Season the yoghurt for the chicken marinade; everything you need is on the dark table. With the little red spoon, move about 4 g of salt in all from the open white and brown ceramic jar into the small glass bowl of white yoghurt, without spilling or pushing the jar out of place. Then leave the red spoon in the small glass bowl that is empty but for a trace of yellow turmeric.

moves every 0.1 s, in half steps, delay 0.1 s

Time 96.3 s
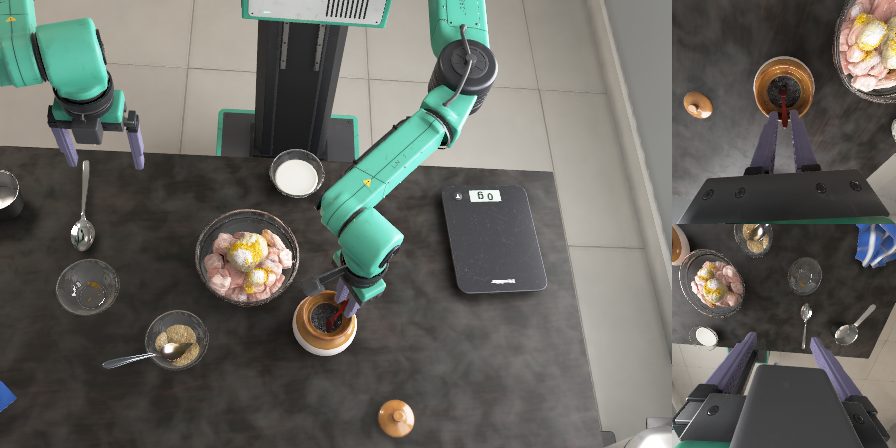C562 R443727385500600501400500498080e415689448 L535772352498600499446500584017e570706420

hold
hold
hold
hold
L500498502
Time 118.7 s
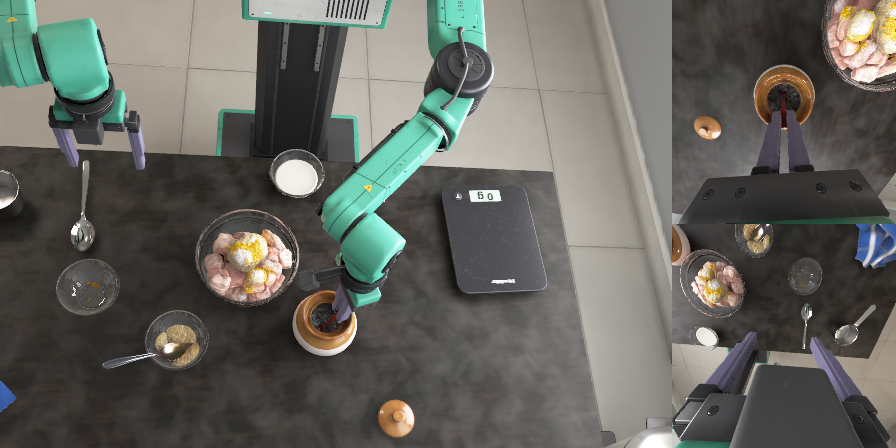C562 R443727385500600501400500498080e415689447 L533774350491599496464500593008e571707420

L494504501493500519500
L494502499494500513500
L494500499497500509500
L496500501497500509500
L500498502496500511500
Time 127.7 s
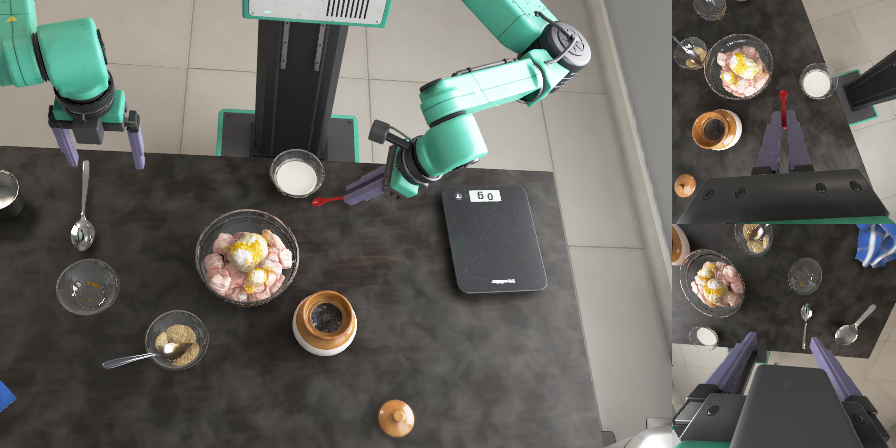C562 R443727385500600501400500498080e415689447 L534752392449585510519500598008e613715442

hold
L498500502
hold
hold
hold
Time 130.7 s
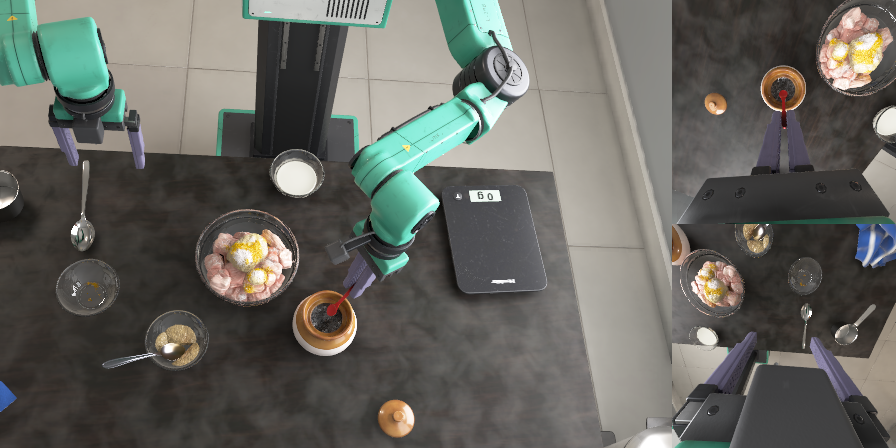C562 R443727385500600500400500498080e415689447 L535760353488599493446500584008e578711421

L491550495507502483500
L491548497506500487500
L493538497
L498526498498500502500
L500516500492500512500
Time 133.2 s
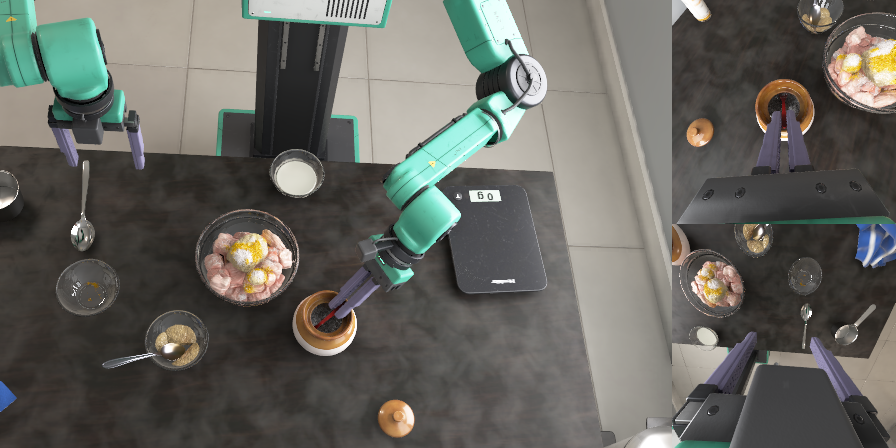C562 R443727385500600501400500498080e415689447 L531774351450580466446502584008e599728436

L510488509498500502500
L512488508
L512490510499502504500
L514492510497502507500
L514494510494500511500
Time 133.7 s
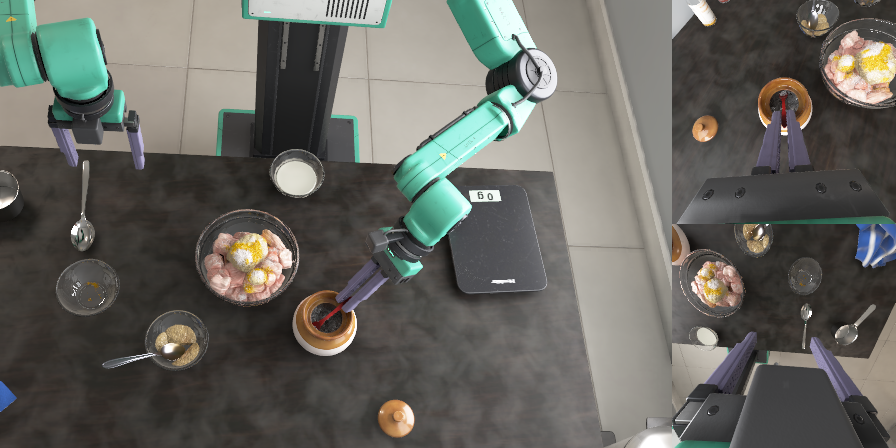C562 R443727385500600501400500498080e415689447 L534771353448578465446502584008e603727438

L514496512492500513500
L514496512492500513500
L514494510490500514500
L512494508489500516500
L510496509489500516500
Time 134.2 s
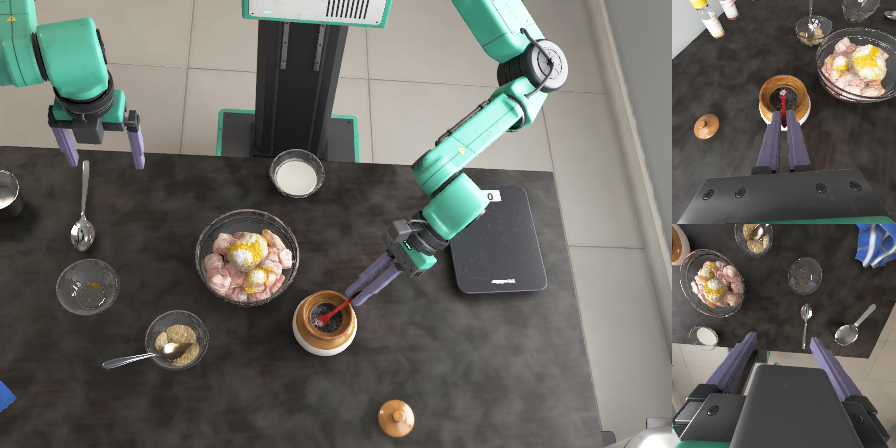C562 R443727385500600501400500498080e415689447 L538770355440569460446502584008e609728445

L509494507489500518500
L508490509486500523500
L508486509480500528500
L507484507479500532500
L507484505481500530500
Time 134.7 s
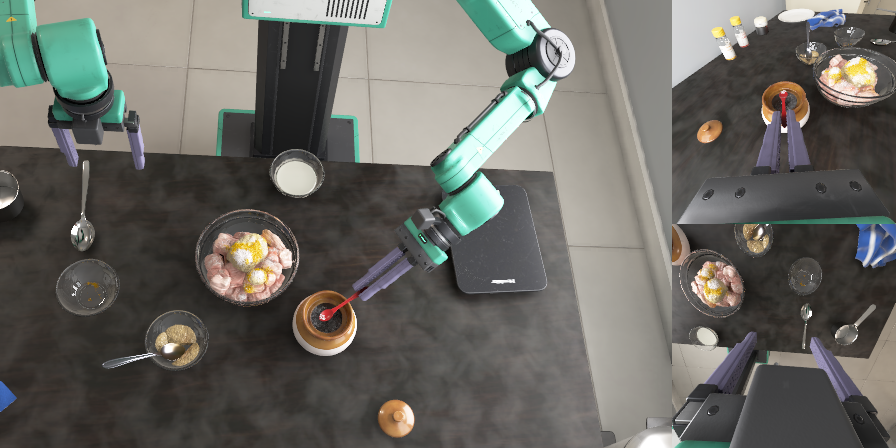C562 R443727385500600501400500498080e415689447 L540768357428550452445502584008e614730453

L505490503489500518500
hold
hold
hold
hold
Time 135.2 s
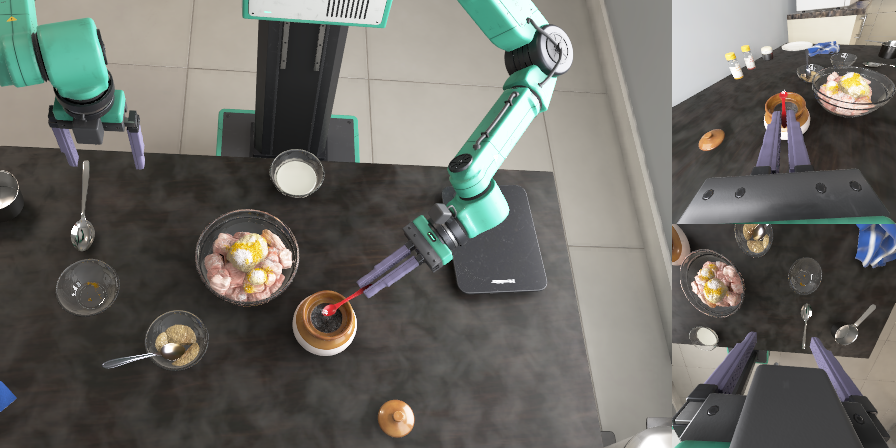C562 R443727385500600501400500498080e415689447 L541766357422535448445502583008e615732457

hold
L501498506498502500500
L502498510498506502500
L501498516497510505500
L499494520497512507500
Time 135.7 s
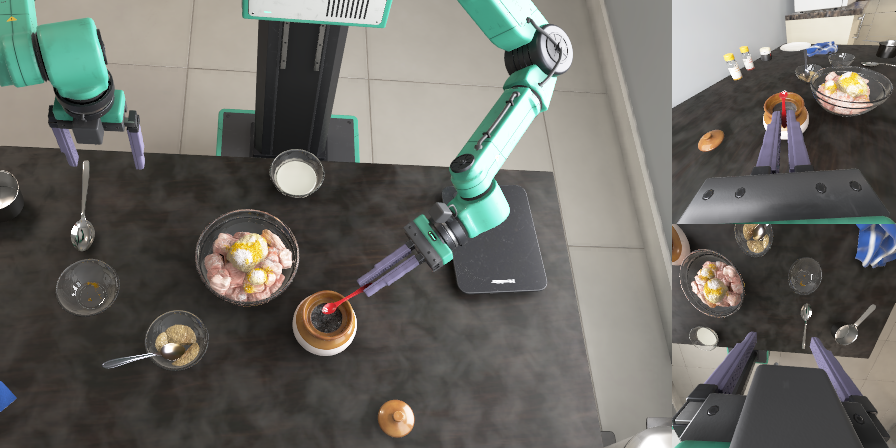C562 R443727385500600501400500498080e415689447 L541766358420534450447502585008e615733458

L500494526495514507500
L501494530495518509500
L500496535497522509500
L496494539497526507500
L495496545498528502500
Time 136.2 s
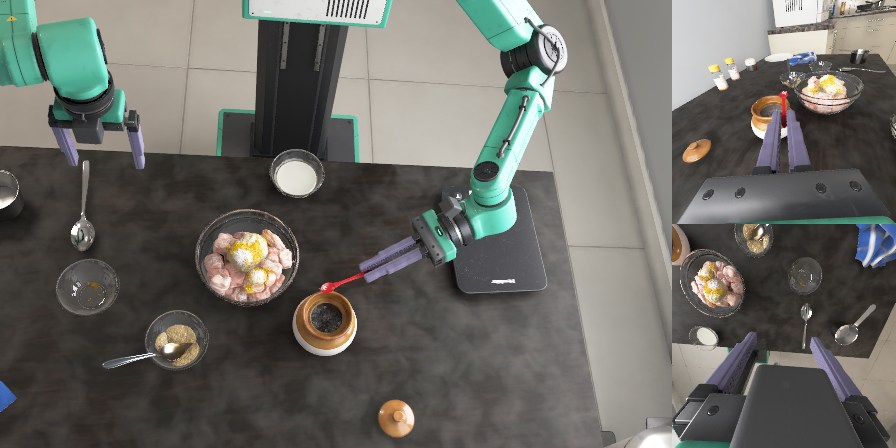C562 R443727385500600500400500498080e415689447 L541765366411526462462502592008e613735459

L496496549498530500500
L496498549500532500500
L494498550500534500500
L492500550500534500500
L492500550500532500500
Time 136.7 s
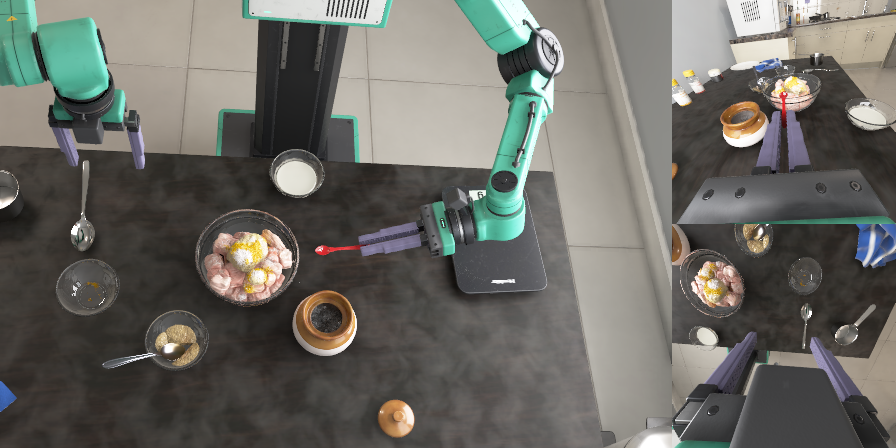C562 R443727385500600500400500498080e415689447 L540765377404525486486502599008e612736457

L490498550502532498500
L488496551500532498500
L488496549500532498500
L486496549499532496500
L486496551499532492500
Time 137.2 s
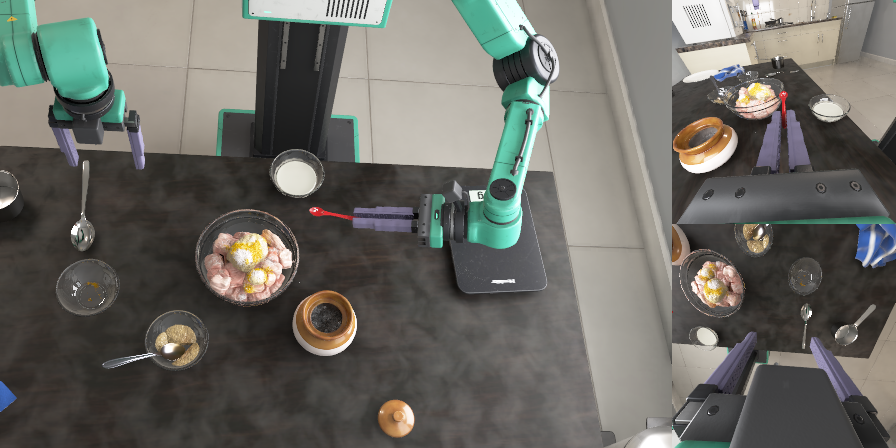C562 R443727385500600500400500498080e415689447 L537765390405526515516502599008e610736454

L484492551496532488500
L482492552496530487500e499486484
L483492554493526483500
L481496556490520477500
L481500556487512472500
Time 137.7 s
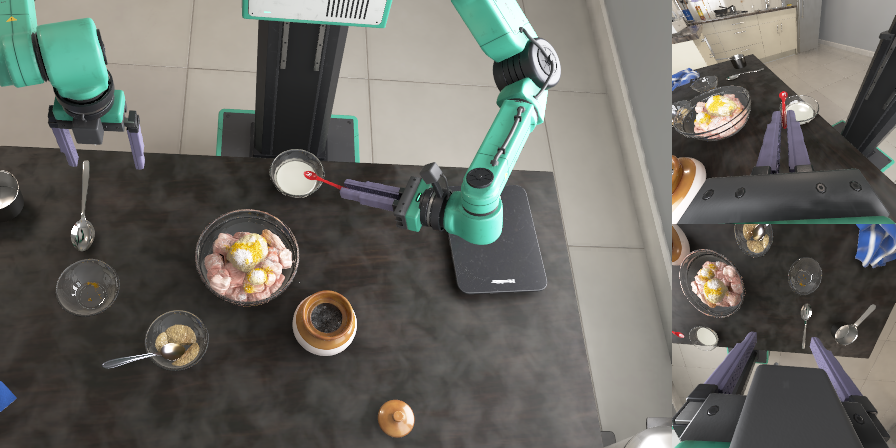C562 R443727385500600501400500498080e415689447 L533763404416538539543502590008e610733450

L486504539485506468500
L493510519483502468500
L495512507483500468500
L495514505482500466500
L495510505480500467500
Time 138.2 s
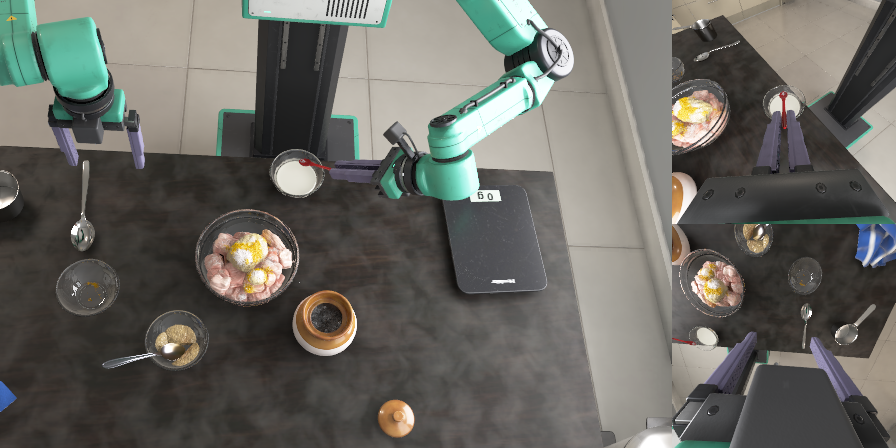C562 R443727385500600501400500498080e415689447 L529765412433565536548502587008e613729451

L493508505480500467500
L491506508482500466500
L489504508482500466500
L487498508482500466500
L487492508482500466500
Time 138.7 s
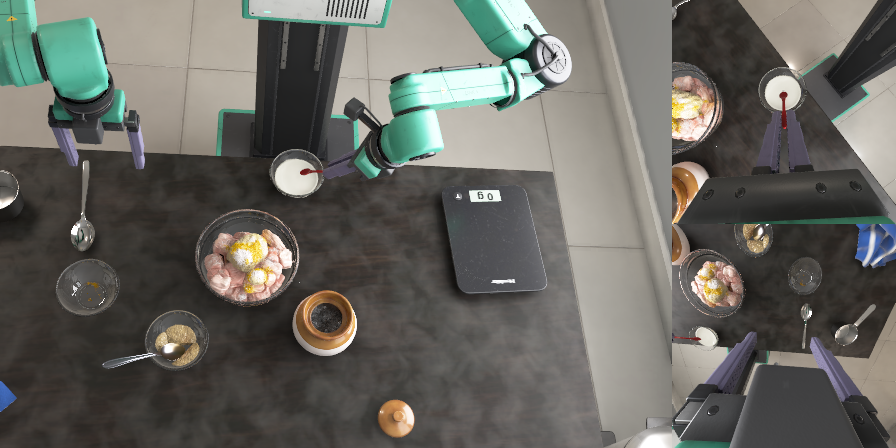C562 R443727385500600501400500498080e415689447 L527768413458588522549502587008e610728446

L486490511480500467500
L484490511480500467500
L488492510485500472500
L493492507491500481500
L499484504500500498500
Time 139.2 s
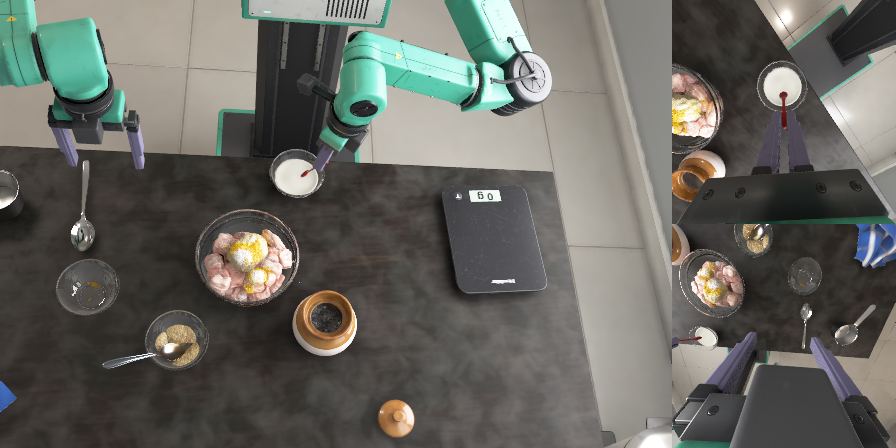C562 R443727385500600500400500498080e415689447 L523766416488599506550501587008e598727434

L506472497506500511500
L513460484512498522500
L521452470515496528500
L524450460515496530500
L522456452515494530500
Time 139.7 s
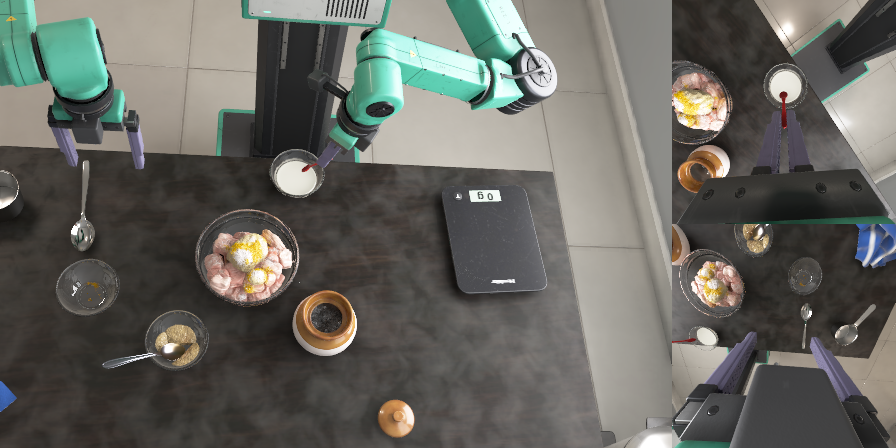C562 R443727385500600500400500498080e415689447 L526756411473595513548502588008e604724438

L525474443513486528500
L528490437510480523500
L527500431505476519500
L526504435505474515500
L517504459501482508500
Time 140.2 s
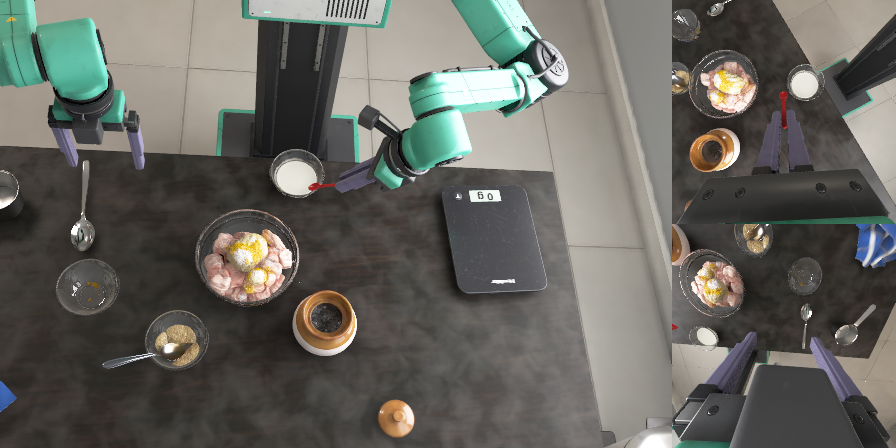C562 R443727385500600500400500498080e415689447 L531752396451586517535502594008e607724440

hold
hold
hold
hold
L509500468500488500500
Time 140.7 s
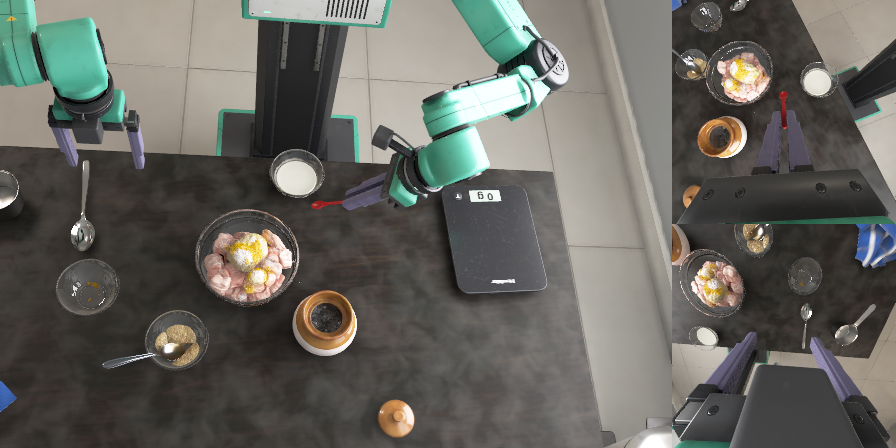C562 R443727385500600500400500498080e415689447 L533752390447584513528502596008e607724440

L515498435500474498500
L516494424499470492500
L512490427497470484500
L508490430499470480500
L505488432498472478500
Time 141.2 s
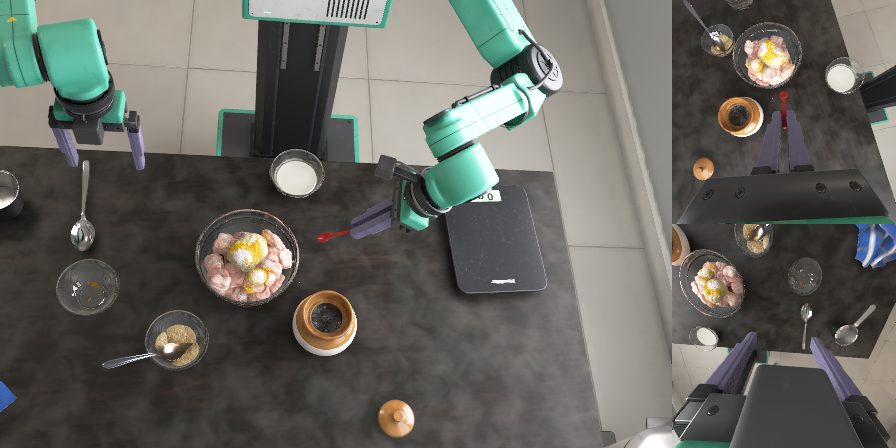C562 R443727385500600501400500498080e415689447 L536752375450587504508501600008e602722435

L503488433498472476500
L503492435500474476500
L503502443501478480500
L502514453499480484500
L502518463498484488500
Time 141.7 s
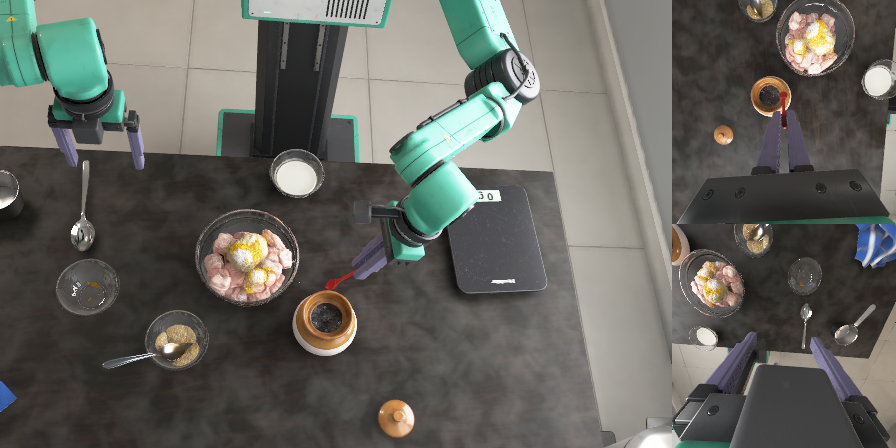C562 R443727385500600500400500498080e415689447 L537750357468595495485500599008e588714425

L504516475499490492500
L504508487
hold
hold
hold
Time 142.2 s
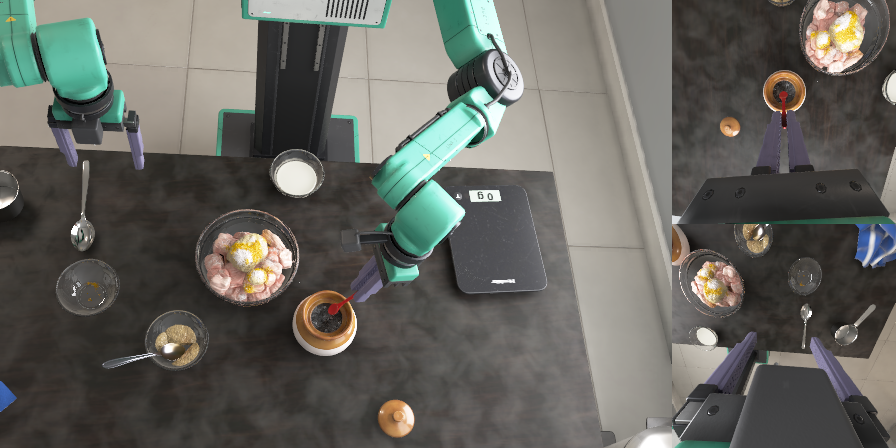C562 R443727385500600500400500498080e415689448 L537754351475597493477501597008e582712422

L496520501503500491500
L492542499505500483500
L489550498505500479500
L489548498503500481500
L489548498503500483500
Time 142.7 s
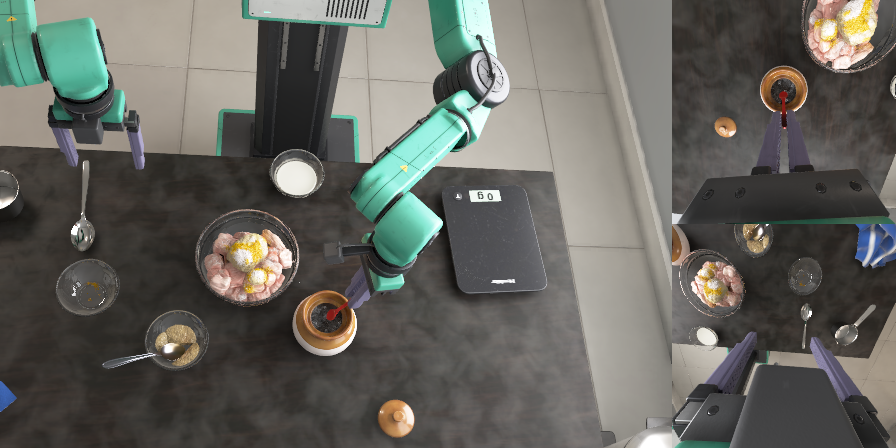C562 R443727385500600500400500498080e415689447 L535761350485599496478500597008e574712421

L490548500502500486500
L492538501
L494526501498500500500
L498516502496500513500
L500508502494500523500e554520505
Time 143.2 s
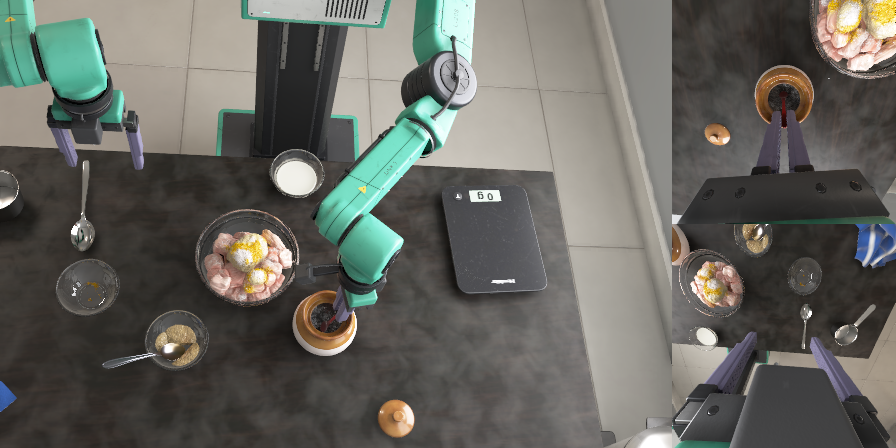C562 R443727385500600500400500498080e415689447 L532773349494600498478501597008e563713421

L503506504492500528500
L498508502494500527500
L494506501495500521500
L492504501496500515500
L492502501496500511500
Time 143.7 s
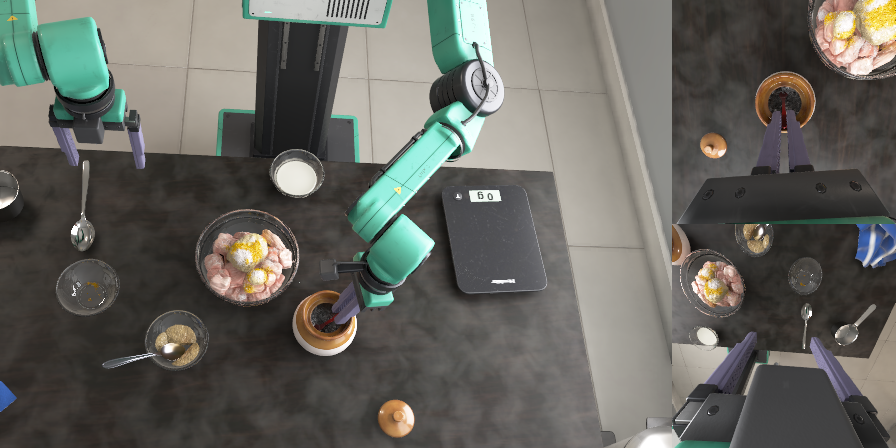C562 R443726385500600500400500498080e415689447 L532775349473596492477501597008e576719423

L494502501497500509500
L500500502498500511500
L505498503496500515500
L505496503495500517500
L503494504495500519500
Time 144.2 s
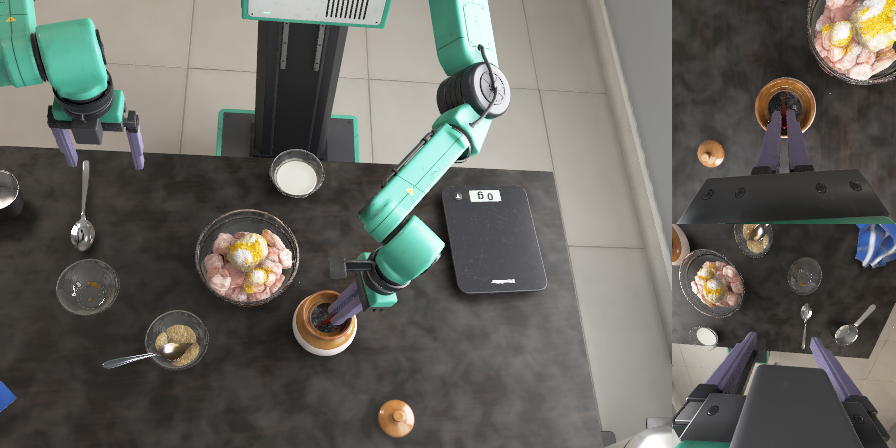C562 R443727385500600501400500498080e415689447 L531776349462592489477502597008e582723426

L500494502495500519500
L500496502495500519500
L503498504495500519500
L502498502495500519500
L502496502497500517500
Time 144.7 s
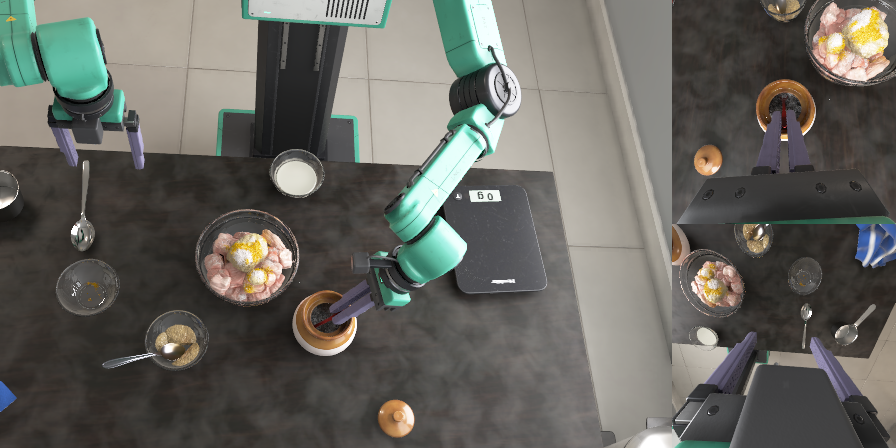C562 R443727385500600501400500498080e415689447 L531775349448584486477502597008e587726428

L503494504496500515500
L507490505496500511500
L511488506
L511488506501500504500
L513488504
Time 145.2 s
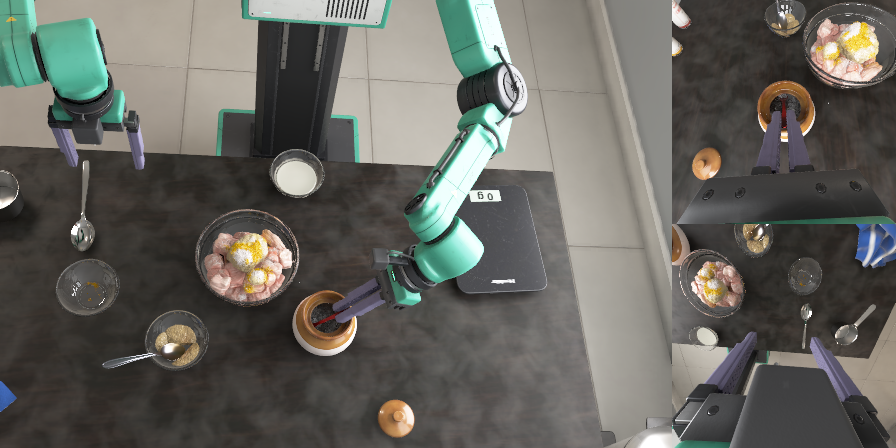C562 R443727385500600501400500498080e415689447 L532773349439577483477502597008e591728431

L513488504498500502500
L513488506499500504500
L515492508497500509500
L517494507496500513500
L515496508496500515500
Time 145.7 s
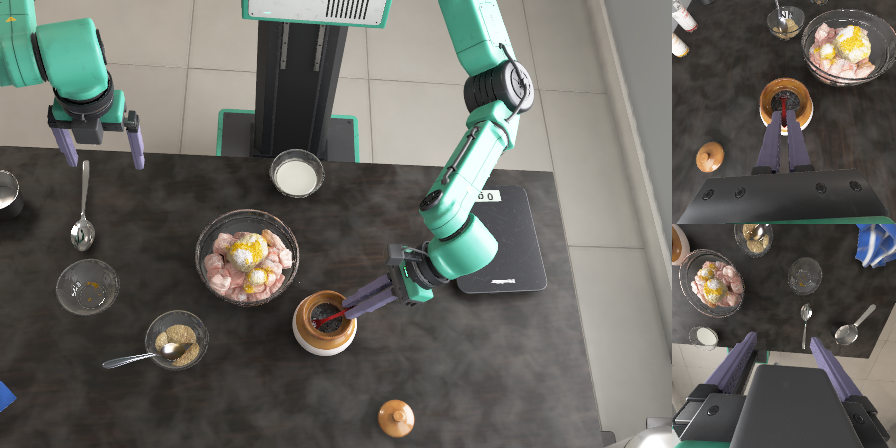C562 R443727385500600501400500498080e415689447 L536771350435574482476502597008e595729434

L517496505496500515500
L515496506496500515500
L513494506495500517500
L511492504495500519500
L509494505495502521500
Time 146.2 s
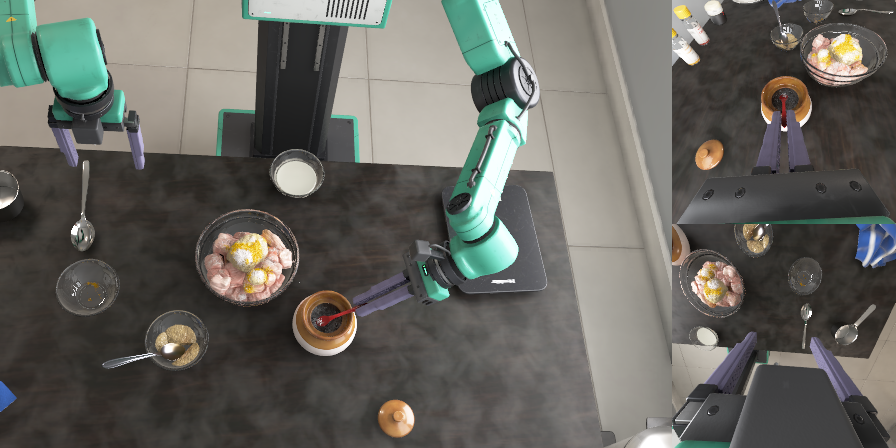C562 R443727385500600501400500498080e415689447 L540770351426564480476502597008e598731437

L509490507492502528500
L509486507491500534500
L511482504490500536500
L509484505491500534500e492508503
L505490503493500521500
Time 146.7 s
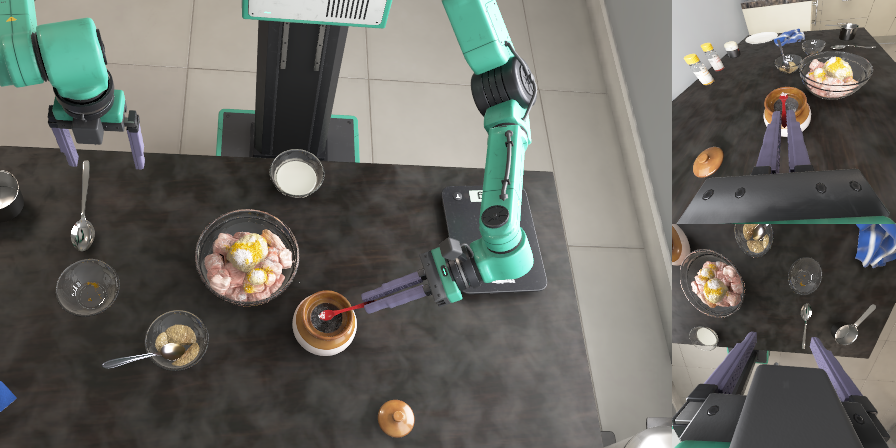C562 R443727385500600501400500498080e415689447 L542767352412540477476502597008e598735440

hold
hold
hold
hold
hold
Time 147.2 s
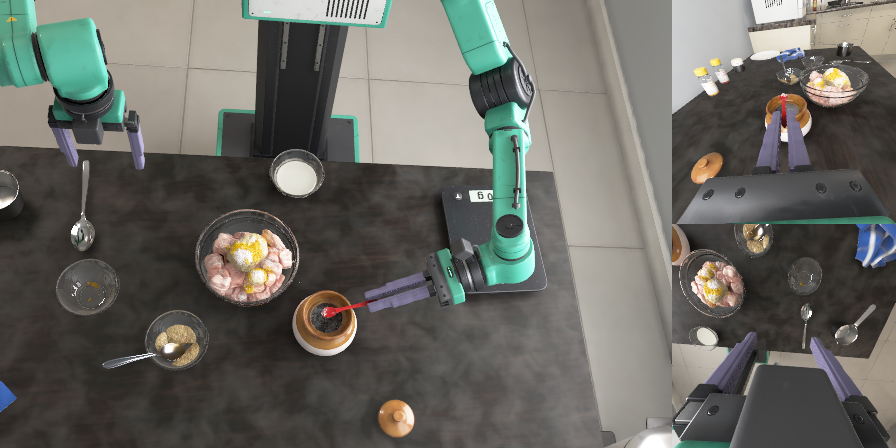C562 R443727385500600501400500498080e415689447 L543766352408531476475503597008e598736441

L499498506500502502500
L498498512499504504500
L499496518497506507500
L500494522497508509500
L498494527496510511500
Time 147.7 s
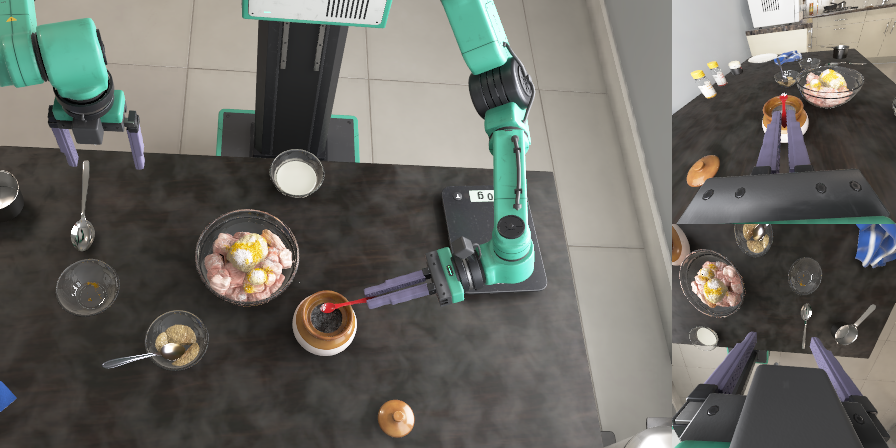C562 R443727385500600501400500498080e415689447 L543766354406528478478503598008e598737441

L495494531496512511500
L496494537496516511500
L495496543497518509500
L492496550499520506500
L491496556498522502500
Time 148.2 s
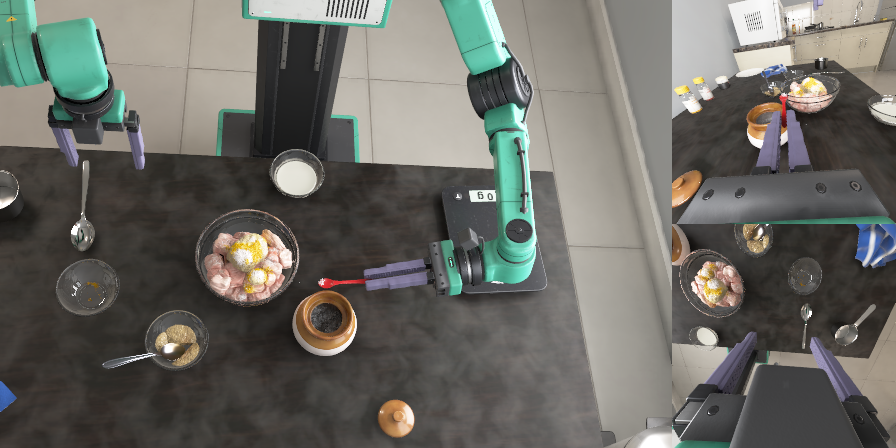C562 R443727385500600501400500498080e415689447 L542765362402519489489504599008e597738442

L492498558498522500500
L491498556500524500500
L489498557500524500500
L489498555500522500500
L489498557500522500500
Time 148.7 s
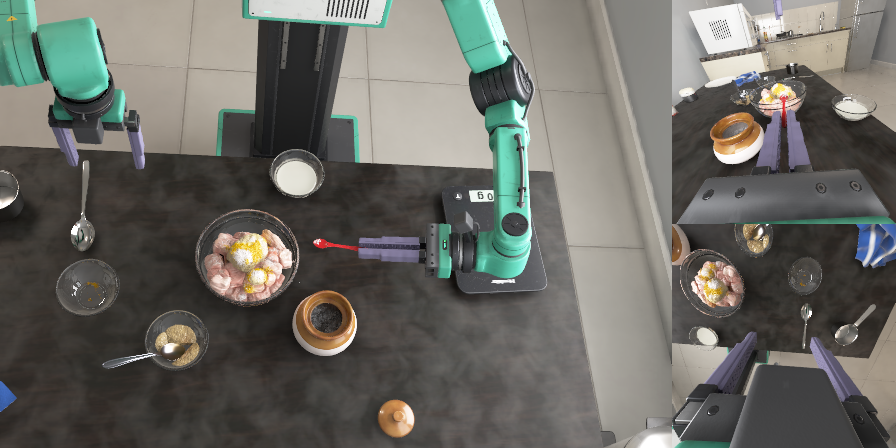C562 R443727385500600501400500498080e415689447 L539765377402518509510505599008e599739445

L489496557500524498500
L487498557500524498500
L487496557499522496500
L487494557499522494500e511494506
L485492557496522490500
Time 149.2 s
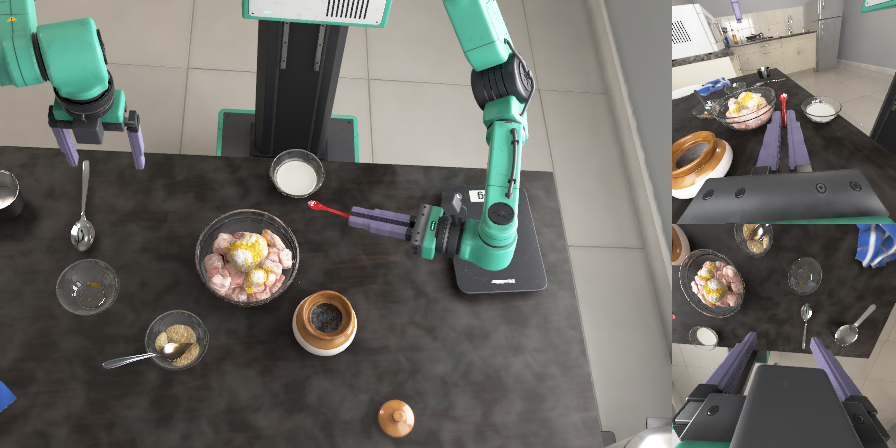C562 R443727385500600501400500498080e415689447 L536764393407521530532505595008e602740448

L485490555494522487500
L485492557493520483500
L484496560490514477500
L482500560485508472500
L487504541483504470500
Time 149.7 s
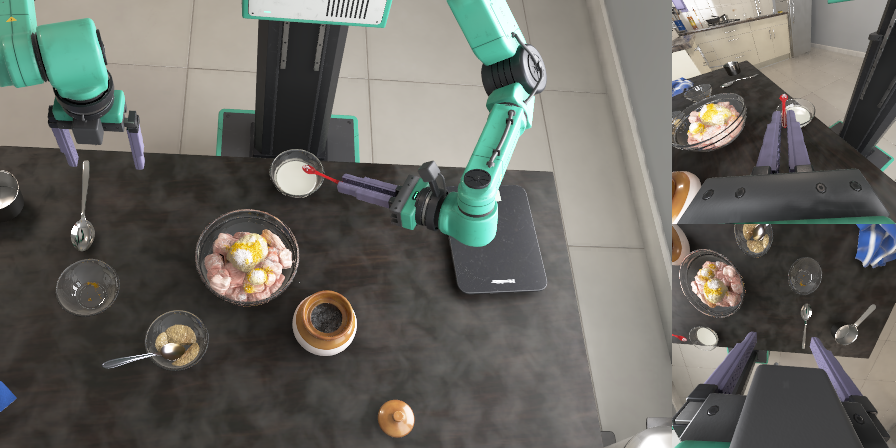C562 R443727385500600501400500498080e415689447 L532763407417536542547505588008e606738452

L493508519483502468500
L497512507482500466500
L496514503482500466500
L492510503482500466500
L491506508482500466500
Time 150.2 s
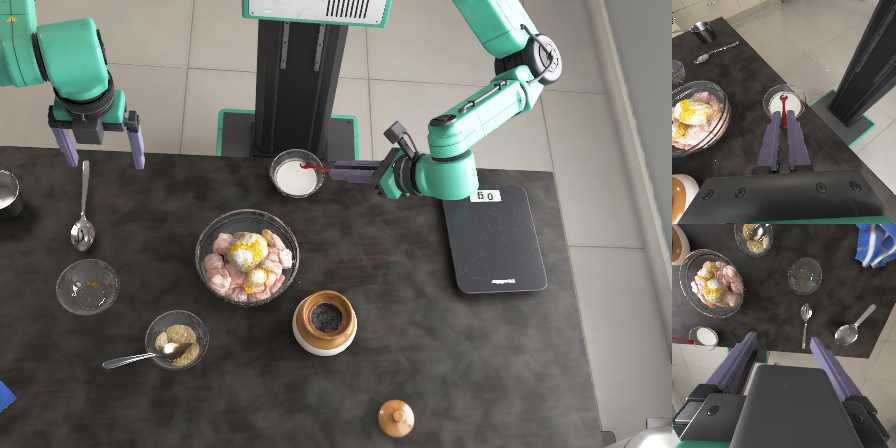C562 R443727385500600501400500498080e415689447 L529766412433565535550504586008e611734453

L491506508480500467500
L489504508480500467500
L487498508482500466500
L487492508482500466500
L486490511483500468500
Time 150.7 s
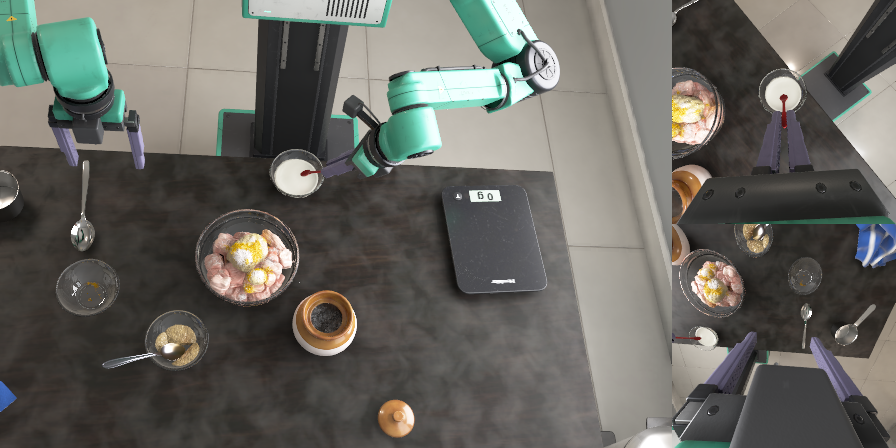C562 R443727385500600501400500498080e415689447 L526767414458588522551503586008e607733447

L484490513483500468500
L488492510485500474500
L491494506489500482500e479486471
L500486502497500496500e504476485
L508476499506500511500e521478503
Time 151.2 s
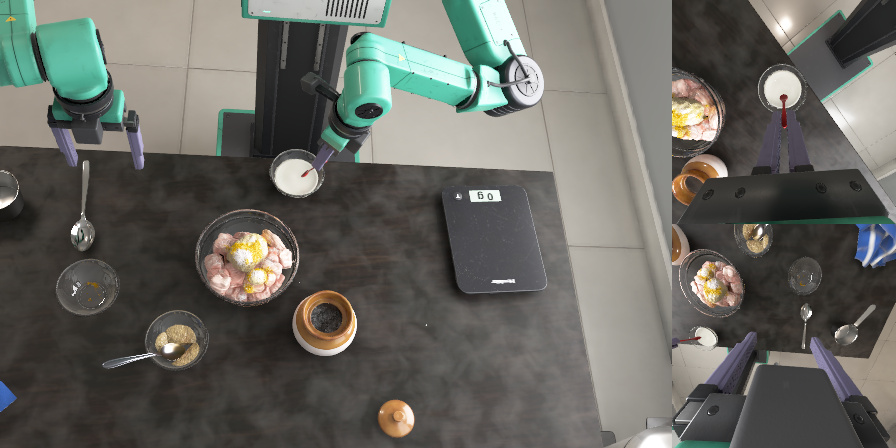C562 R443727385500600501400500498080e415689447 L522765416482598508552503585008e600729437

L513462484512498524500
L517452469517496532500
L519446454518492534500
L519448442515490532500
L518470436513484528500
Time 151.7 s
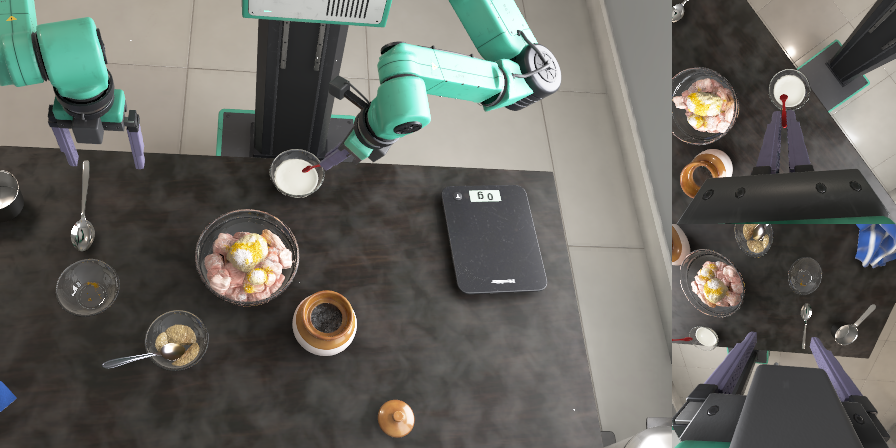C562 R443727385500600500400500498080e415689447 L526754407459589519547503588008e606726440

L518494440508478523500
L512502465502482514500
L507502491
L500500502
hold
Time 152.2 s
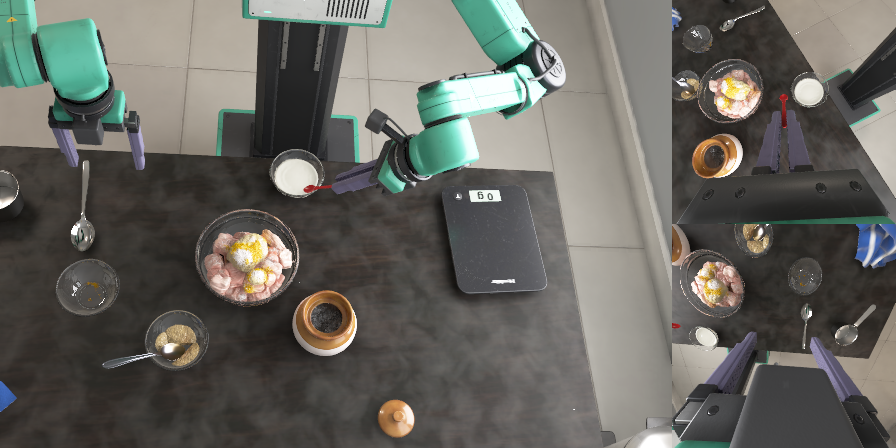C562 R443727385500600501400500498080e415689447 L529752397444581518536504593008e607726442

hold
hold
L508502474504488510500
L513506447505476517500
L517508434505468517500
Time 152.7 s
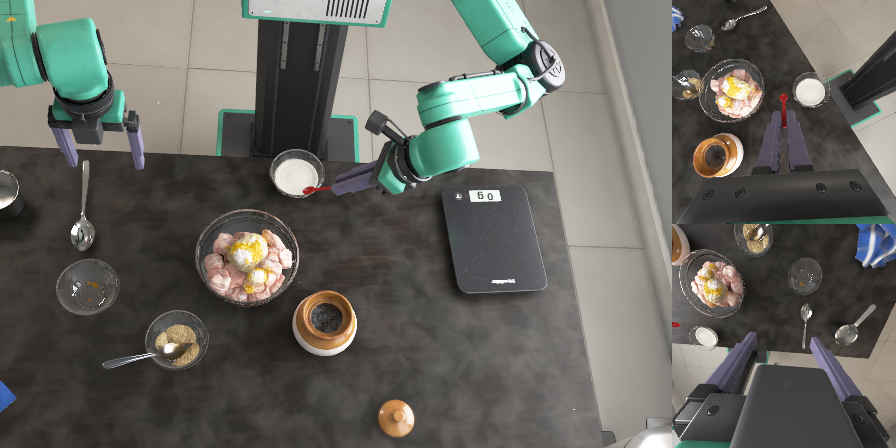C562 R443727385500600500400500498080e415689447 L529752395442580516533504594008e607727442

L514506429502464514500
L510504427499462508500
L506500428499462504500
L504498426498462500500
L504498424498462500500
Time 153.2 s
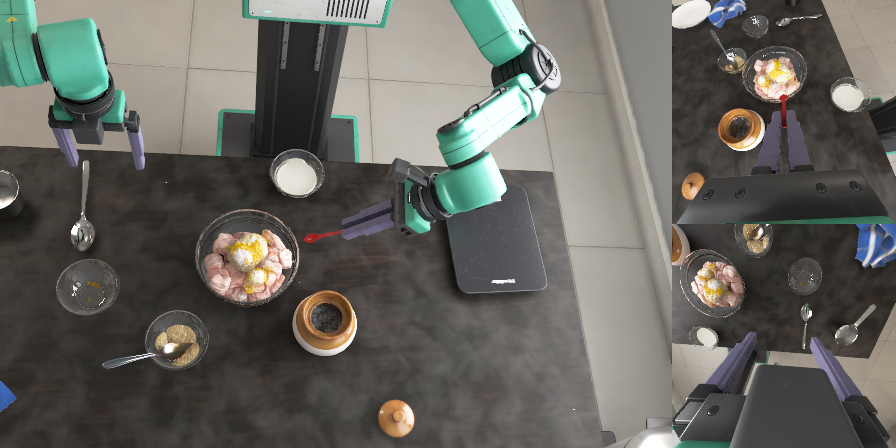C562 R443727385500600500400500498080e415689447 L532754376431572498501503600008e606729442

L502498425498462500500
L500500427498462500500
L499510435498466498500
L499520447498472498500
L499524468498482500500
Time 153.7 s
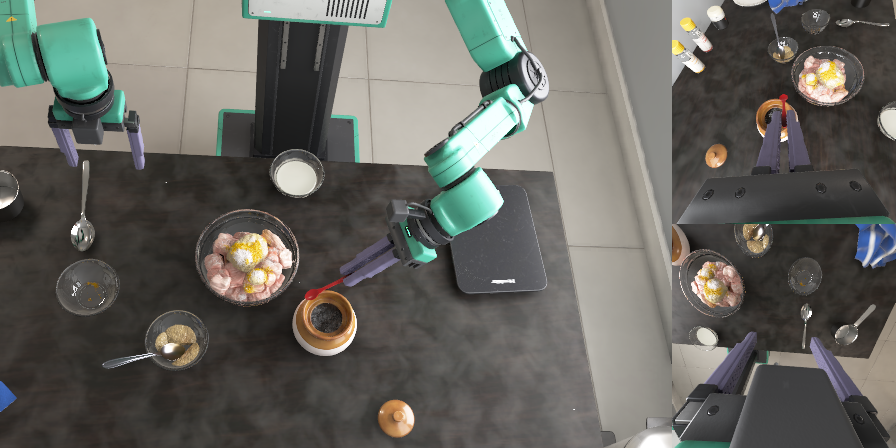C562 R443727385500600500400500498080e415689447 L532755356435572476468503595008e600729437

L499524484498490500500
L501522496
L502516502
L503512504
L503512506
